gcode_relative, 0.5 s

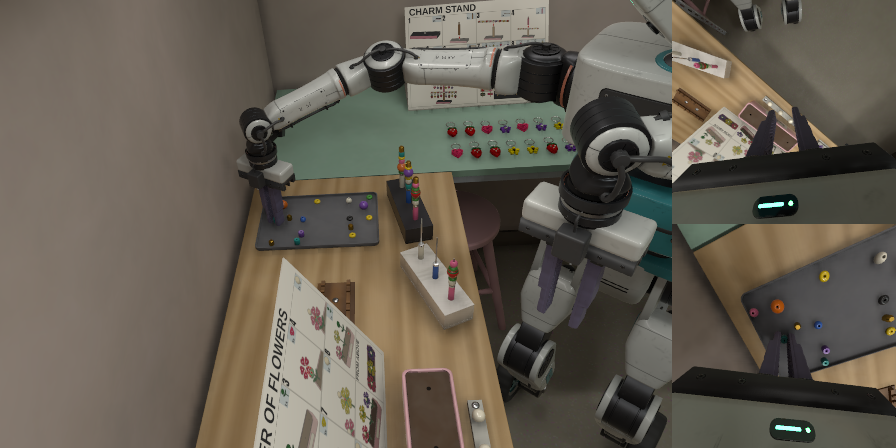R 413 -689 22, 0 0 -100, -16 99 0, 13. L 520 20 298, 0 0 -100, 0 100 0, 30. Base. Camera 1020 138 864, -53 -54 -66, -66 75 -9

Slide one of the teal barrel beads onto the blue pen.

T1 G91 G1 X-7.6 Y71.0 Z55.0 A0.0 B0.1 C1.9 S0.0
